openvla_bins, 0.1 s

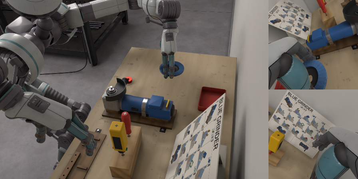R -179 135 646, 9 75 65, 96 9 -25, 119, tips 21 -14 152, 34 129 154, 9 130 155. L 153 -107 1163, 9 76 65, 0 -65 76, 97, tips 22 -3 154, 34 -117 157, 9 -124 154. Base. Camera 817, -9 -76 -65

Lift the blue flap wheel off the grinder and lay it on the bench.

128 128 128 128 128 128 255 128 128 128 128 128 128 128 128 128 130 141 139 128 128 128 177 128 128 128 128 128 128 128 128 128 128 128 128
